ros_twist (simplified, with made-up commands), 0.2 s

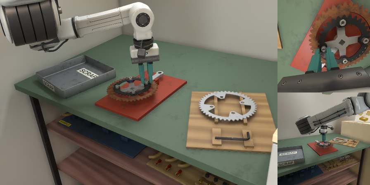R 720 133 73, 0 -1 -100, -86 52 0, 18. Base. Camera 131 -679 575, 49 72 -48, 80 -60 -9

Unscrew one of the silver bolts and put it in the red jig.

twist: {linear: {x: -0.066, y: -0.105, z: 0.003}, angular: {x: 0.00, y: 0.00, z: 0.00}}
gripper: {position: 0.017}
cmd_vel: {linear: {x: -0.001, y: 0.000}, angular: {z: 0.00}}
